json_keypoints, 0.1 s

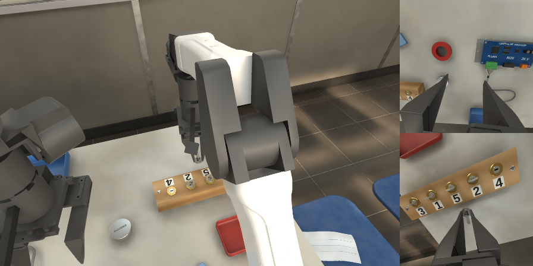R 464 -267 57, -4 -1 -100, 8 100 -1, 17. L 268 -5 107, 0 -1 -100, 5 100 -1, 75. Camera 84 -195 492, 72 -15 -68, -22 -97 -2
{"right": {"points": [468.2, -266.4, 176.5, 462.4, -285.5, 56.8, 465.6, -248.6, 56.5]}, "left": {"points": [267.4, -4.2, 227.3, 270.2, 42.2, 107.0, 265.8, -52.7, 107.7]}}

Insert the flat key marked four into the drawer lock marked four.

{"right": {"points": [436.5, -247.2, 193.9, 429.6, -264.8, 74.1, 430.9, -230.2, 74.0]}, "left": {"points": [267.2, -4.3, 227.3, 270.0, 42.1, 106.9, 265.6, -52.8, 107.7]}}
